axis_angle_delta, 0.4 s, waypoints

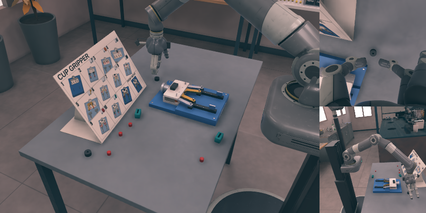R 690 -247 62, -1 0 -100, 24 -97 0, 30, tips 0 -28 158, 30 125 157, 0 25 160, -30 125 157. Base. Camera 183 821 750, 33 -72 -61, -91 -42 0

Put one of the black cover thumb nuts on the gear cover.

position: 0.1 -0.2 -5.6; rotation: -0.32 -0.92 0.25 0.4; gripper: 3.0; thumb: 0.0 0.0 0.0; index: 0.0 0.0 0.0; middle: 0.0 0.0 0.0; ring: 0.0 0.0 0.0
base: 0.0 0.0 0.0
